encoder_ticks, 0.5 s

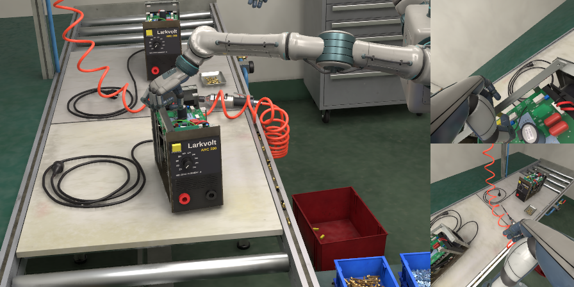R joints 146 33 66 87 86 101 -100, 547 -72 1252, 11 58 -81, 59 -69 -41, 93, tips 15 -10 122, 21 103 119, 4 105 123, -13 105 119, -28 101 98. L joints 109 21 56 38 80 64 -156, 790 273 1032, 6 1 -100, -93 -36 -6, 15, tips 17 -24 104, 17 -73 105, 7 -34 83, -8 -30 73, -18 -31 65. Torso joints 787. Camera 387 2004 1802, 14 -89 -44, -99 -13 -4
3714,2427,2796,3035,3023,3192,914,93,15,-10,122,21,103,119,4,105,123,-13,105,119,-28,101,98,3284,2284,2682,2477,2962,2776,269,15,17,-24,104,17,-73,105,7,-34,83,-8,-30,73,-18,-31,65,787

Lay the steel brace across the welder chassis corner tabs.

3714,2427,2796,3035,3023,3191,915,93,15,-10,122,21,103,119,4,105,123,-13,105,119,-28,101,98,3289,2278,2684,2466,2966,2787,256,17,17,-23,104,17,-74,105,7,-36,87,-9,-31,78,-18,-33,71,787
